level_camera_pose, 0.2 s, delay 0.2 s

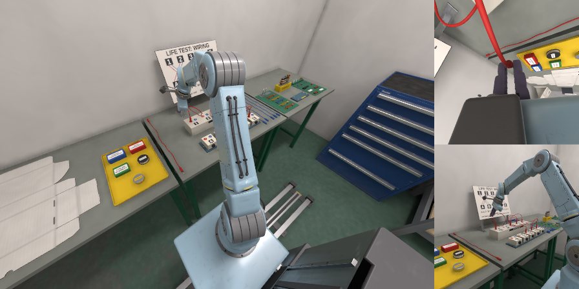R -203 445 663, -38 92 12, 20 21 -96, 11. Base. Camera 1497, 0 74 67, 100 0 0
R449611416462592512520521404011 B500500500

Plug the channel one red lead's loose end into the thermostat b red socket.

R457600414469595503563522425000
